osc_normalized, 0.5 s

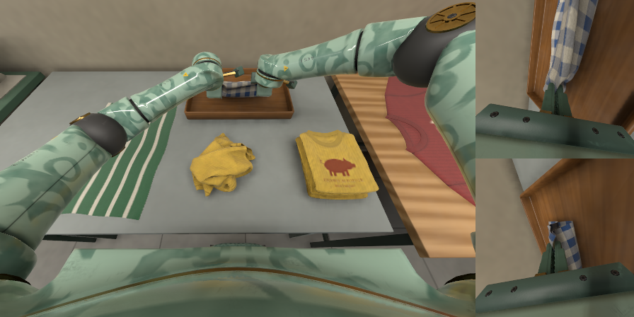R 732 -90 882, 74 0 -67, -67 2 -74, 3. L 725 76 879, 73 -1 -68, -68 2 -73, 4. Base. Head 0 60. Camera 168 0 1272, 50 0 -87, 0 -100 0

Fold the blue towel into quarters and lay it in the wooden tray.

[-0.268, 0.002, -0.237, -0.007, 0.039, -0.009, 0.96, -0.262, -0.001, -0.233, -0.001, 0.039, 0.002, 1.00, 0.000, 0.000, 0.000, 0.000, 0.000]
